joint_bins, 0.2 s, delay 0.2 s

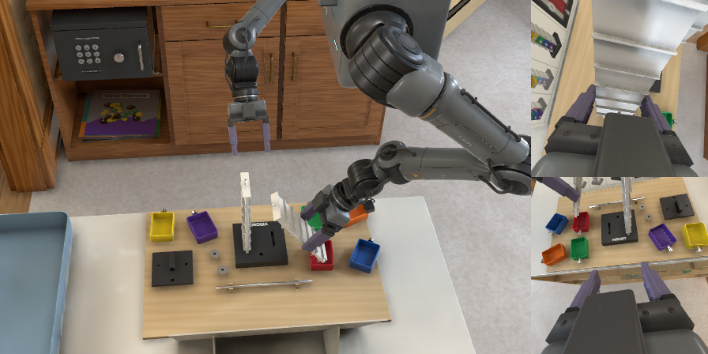R joints 1 54 -48 108 -46 -4 11, 244 -131 156, -5 71 -71, 100 7 0, 74. L joints -58 14 -34 119 37 -21 -3, 134 145 142, 58 0 -81, 0 -100 0, 80. Torso joints 677. Base. Camera 352 1223 1449, -8 -69 -72, -100 9 1

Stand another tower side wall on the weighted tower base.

128 128 128 128 128 128 128 201 137 120 122 107 131 166 131 189 128 128 128 128
